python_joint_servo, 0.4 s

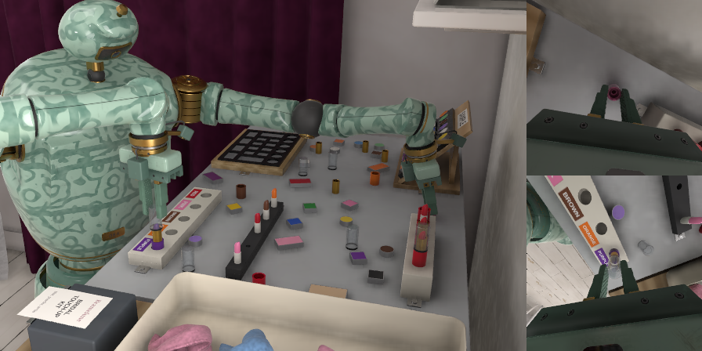R joints 132 20 -93 108 -103 107 -59, 470 -37 108, 1 0 -100, 93 37 0, 23. L joints 98 43 -53 48 91 -117 -97, 700 516 34, 17 20 -97, 74 -67 -1, 23. Torso joints 129. Base. Camera 1360 -484 590, -72 57 -39, 62 78 0
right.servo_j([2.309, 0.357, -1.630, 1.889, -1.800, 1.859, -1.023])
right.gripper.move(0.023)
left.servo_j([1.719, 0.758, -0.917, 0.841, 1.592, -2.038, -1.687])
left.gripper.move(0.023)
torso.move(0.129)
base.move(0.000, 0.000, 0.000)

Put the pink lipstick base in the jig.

right.servo_j([2.299, 0.357, -1.635, 1.895, -1.808, 1.849, -1.013])
right.gripper.move(0.000)
left.servo_j([1.719, 0.757, -0.917, 0.838, 1.591, -2.037, -1.689])
left.gripper.move(0.017)
